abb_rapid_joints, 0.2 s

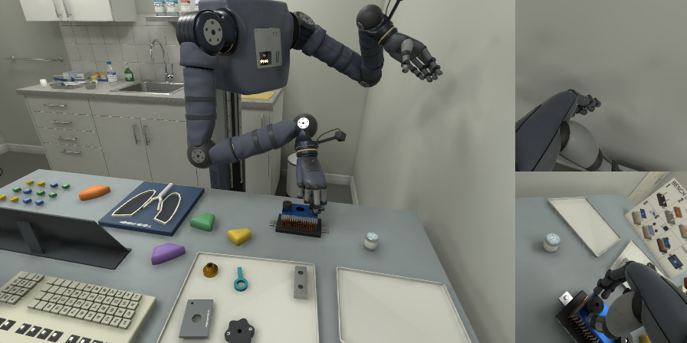R joints 4 12 -35 115 -23 -101 71, 429 -153 87, 0 1 -100, 75 -66 -1, 29, tips 15 25 124, 24 68 126, 6 69 125, -10 41 66, -21 39 59. L joints 51 38 -36 134 24 -113 126, 531 183 420, 60 -45 -66, -50 -86 13, 96, tips 15 12 123, 21 -106 124, 4 -106 125, -13 -107 122, -28 -104 102. Torso joints 854. Base. Camera 758 -741 535, -60 65 -46, 73 68 0
T_ROB_R: MoveAbsJ [4.0,12.3,-34.9,114.9,-23.4,-100.7,70.9], vmax, fine, tool0;
T_ROB_R: g_MoveTo 28.7;
T_ROB_R: Set_thumb [14.6,24.8,124.5];
T_ROB_R: Set_index [23.7,68.2,125.7];
T_ROB_R: Set_middle [6.4,68.9,124.9];
T_ROB_R: Set_ring [-10.3,40.7,65.6];
T_ROB_R: Set_little [-21.1,39.3,59.2];
T_ROB_L: MoveAbsJ [50.9,37.9,-36.3,133.8,24.3,-113.0,125.5], vmax, fine, tool0;
T_ROB_L: g_MoveTo 96.0;
T_ROB_L: Set_thumb [15.0,12.0,123.1];
T_ROB_L: Set_index [21.1,-105.6,124.2];
T_ROB_L: Set_middle [4.0,-106.2,125.3];
T_ROB_L: Set_ring [-12.6,-106.9,121.5];
T_ROB_L: Set_little [-28.2,-104.4,102.2];
Set_torso [854.5];
Set_base [0.0,0.0,0.0];

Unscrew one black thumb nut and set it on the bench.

T_ROB_R: MoveAbsJ [6.8,2.4,-32.3,106.5,-33.7,-112.3,84.2], vmax, fine, tool0;
T_ROB_R: g_MoveTo 20.9;
T_ROB_R: Set_thumb [14.6,26.8,124.4];
T_ROB_R: Set_index [23.6,62.4,124.8];
T_ROB_R: Set_middle [6.4,65.5,124.9];
T_ROB_R: Set_ring [-10.3,40.7,65.8];
T_ROB_R: Set_little [-21.4,39.3,58.5];
T_ROB_L: MoveAbsJ [50.9,37.8,-36.3,133.7,24.2,-113.0,125.5], vmax, fine, tool0;
Set_base [0.0,-0.1,0.0];
